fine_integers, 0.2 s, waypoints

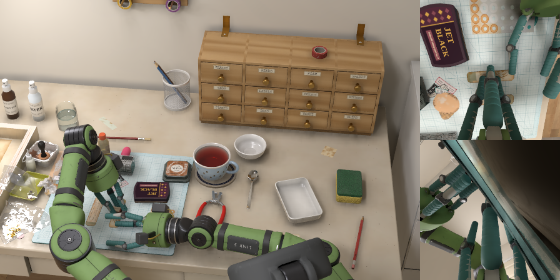R 418 428 33, 9 98 -16, -5 -15 -99, 63. L 494 435 24, -3 -31 -95, -90 -40 16, 19. Camera -701 36 1315, 75 10 -65, 13 -99 -1
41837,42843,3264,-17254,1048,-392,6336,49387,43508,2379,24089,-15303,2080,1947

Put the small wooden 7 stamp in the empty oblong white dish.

41704,42859,3072,-17378,1062,-309,6394,49524,43671,2829,24242,-15146,2051,1495
